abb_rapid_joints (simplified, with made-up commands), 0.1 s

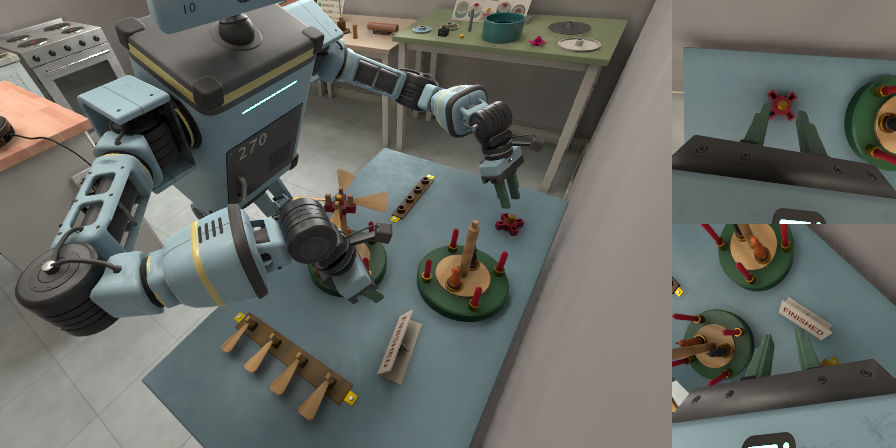R joints 106 53 -84 109 -95 65 0, 530 -186 174, 25 36 -90, 83 -56 1, 30. L joints 76 39 -49 86 -131 75 23, 645 277 88, 45 -9 -89, -19 -98 0, 36. Torso joints 430. Base. Camera 740 -487 700, -48 53 -70, 80 59 -10
T_ROB_R: MoveAbsJ [106.3,52.6,-84.1,109.0,-95.0,65.3,0.3], v10, fine, tool0;
T_ROB_R: g_MoveTo 30.0;
T_ROB_L: MoveAbsJ [75.7,39.0,-49.1,86.3,-130.8,75.4,23.4], v10, fine, tool0;
T_ROB_L: g_MoveTo 36.4;
Set_torso [430.1];
Set_base [0.0,0.0,0.0];

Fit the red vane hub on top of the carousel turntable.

T_ROB_R: MoveAbsJ [107.8,61.1,-85.3,115.1,-94.8,65.2,3.9], v400, fine, tool0;
T_ROB_L: MoveAbsJ [75.3,37.4,-49.8,83.3,-132.8,72.9,23.6], v150, fine, tool0;
